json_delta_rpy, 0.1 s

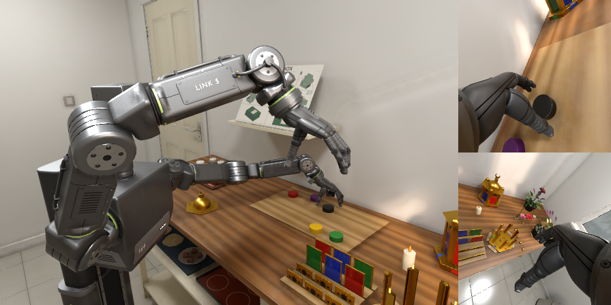R 568 -107 1299, 0 0 -100, 100 0 0, 81, tips 13 -10 103, 18 89 104, 3 90 105, -11 90 102, -24 88 86. L 627 549 902, 0 -1 -100, -99 -16 0, 80, tips 12 7 104, 20 -86 105, 5 -86 105, -8 -34 55, -18 -33 49. Base. Camera 570 -663 1491, -28 92 -29, 96 28 -5

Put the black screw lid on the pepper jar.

{"left": {"position": {"x": 0.6, "y": -0.6, "z": -9.5}, "grip": 0.95, "thumb": {"thumb_x": 0.0, "thumb_y": -3.1, "thumb_z": -0.3}, "index": {"index_x": 0.0, "index_y": 3.0, "index_z": 0.0}, "middle": {"middle_x": 0.0, "middle_y": 1.3, "middle_z": -0.1}}}
